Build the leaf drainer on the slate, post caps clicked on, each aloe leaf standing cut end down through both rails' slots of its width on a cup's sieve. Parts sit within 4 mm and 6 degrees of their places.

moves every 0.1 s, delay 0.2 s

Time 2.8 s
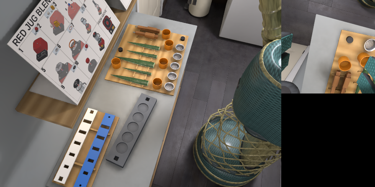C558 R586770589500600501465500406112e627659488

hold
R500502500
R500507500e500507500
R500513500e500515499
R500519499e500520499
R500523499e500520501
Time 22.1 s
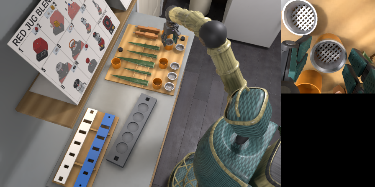C558 R549822548500600500405500469065e578703448

R500513500500500500488
R500506500
hold
hold
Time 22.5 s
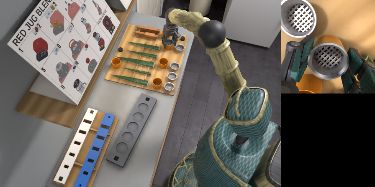C558 R550826548500600500405500470056e577704449

R499501500500500500495
hold
hold
R500487500
R498474498e503493487
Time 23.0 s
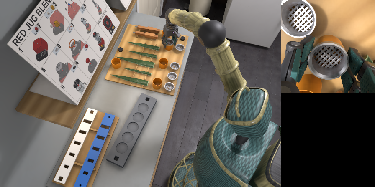C558 R549826548500600500405500470056e577705449

R492466488e500491478
R483468477e498491471
R474480468e493494467
R469493461e488498466
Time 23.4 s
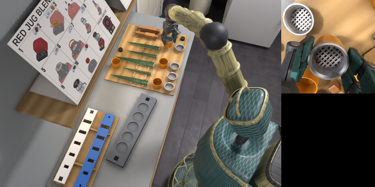C558 R546813543500600500405500469056e578701440

R466499457e486500466
R466500457e490500468
R467500457e501496477
R467500458e510492486
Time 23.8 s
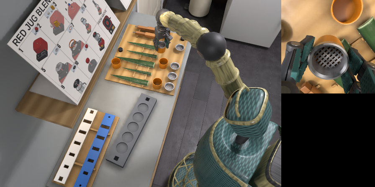C558 R531811525500600501405500470056e572700425

R467499458e515489494
R466500457e513491495
R466499457499500500500e512493498
R466500457e512494502
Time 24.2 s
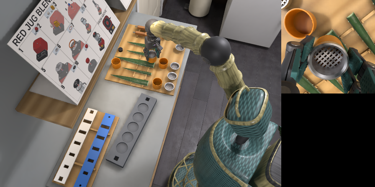C558 R516811506500600500405500469056e576697419

R467499458e509495503
R467499458e505497501
R468499457500500500500e503499501
R469500456500501500500e502500501
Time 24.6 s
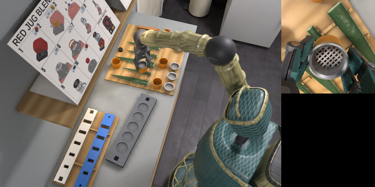C558 R502811490500600500405500469056e579695419

R472500454499503500500e503499505
R474499453499504500500e502499504
R477499452500504501500e502499503
R480500450500506500500e503499506
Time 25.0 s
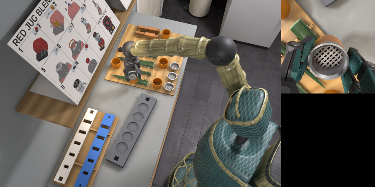C558 R487811467501600500404501473056e579695418

R484500448499507500500e503499505
R486500448499508500500e501499500
R489500447500508500500e501500501
R491500447500508500500e501500506
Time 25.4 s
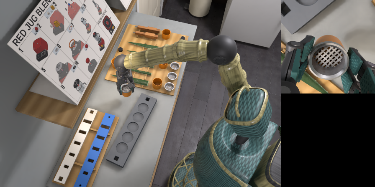C558 R480811447501600500402501481056e580695419

R493500447499509500500e500501509
R495499447499509500500e498501502
R497500446500509500500e497502499
R499500445500509500500e496503504
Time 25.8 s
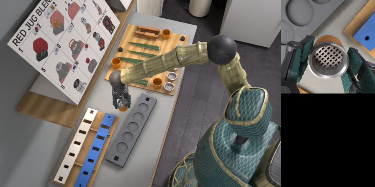C558 R475810420500600500400500496056e580695419

R501500446500508500500e495503505
R503500447499508500500e495503500
R504500446499508500500e493504501
R504500445500508500500e489507505
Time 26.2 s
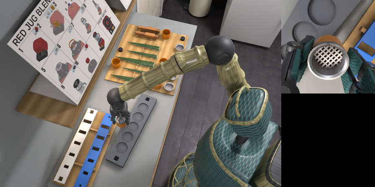C558 R475810396500600500400500509056e578696419

R504501448500508500500e487507501
R504504453499507500500e486508498
R502512469499505500500e487508499
R501519488e489508498
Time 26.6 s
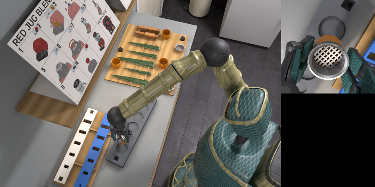C558 R477811373500600500402500521056e573699418

R500514499e494504500
R500505500e498501500
hold
hold
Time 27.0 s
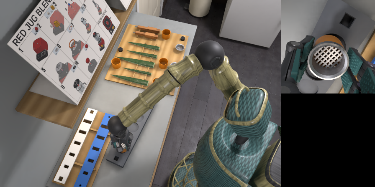C558 R477816370500600499403500523056e569701418

hold
R501499501
R501499501
R501499501
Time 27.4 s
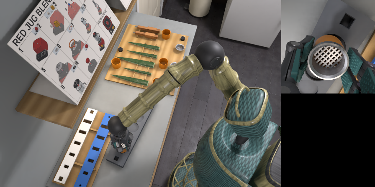C558 R477816370500600499403500523056e569701418

R500499501
hold
hold
hold
R497505500
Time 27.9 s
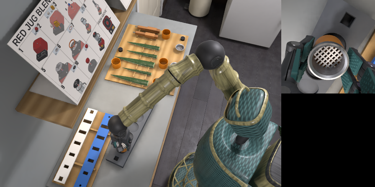C558 R477816370500600500403500523056e570701418

R494510500
R495512500
R498510500
R501506500
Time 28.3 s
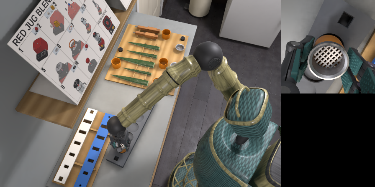C558 R475820370500600499403501523056e567702417

hold
hold
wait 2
R499500499e498502501
R499501499e497502501
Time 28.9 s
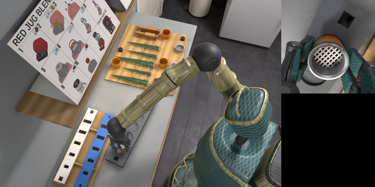C558 R475821370500600499403500523056e567703417

Re498501500
R500501499
hold
hold
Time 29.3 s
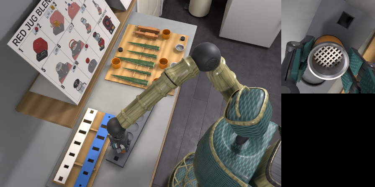C558 R475821370500600500403500523056e566703417

R500501499500500500514
hold
hold
hold
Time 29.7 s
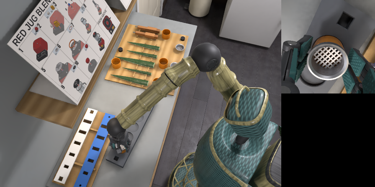C558 R475822370500600500403500523070e566703417

hold
hold
R500487500
R501473502e511493506
R507464511e519489513
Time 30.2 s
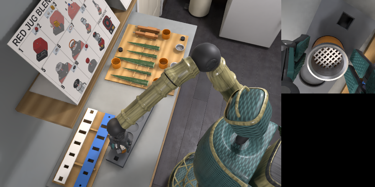C558 R475820370500600500403500523070e567702417

R513465522500499500500e526486519
R521475533e529487526
R527487541500499499500e531489531
R528493544500498499500e530491532
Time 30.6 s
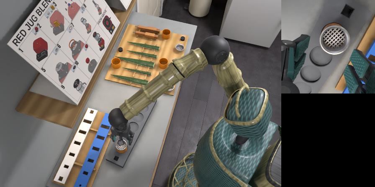C558 R481806379500600500403500522070e578697425

R528494544e532492533
R529494544500499500500e533493532
R529496545e534495531
R529497546501499499500e533497530
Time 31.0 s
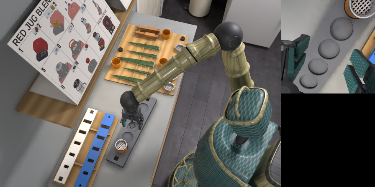C558 R494803398499600499402500520070e593693440

R529498546501498499500e533499530
R529500545e534501530
R529501545500499499500e534503529
R529502545500499499500e534504528
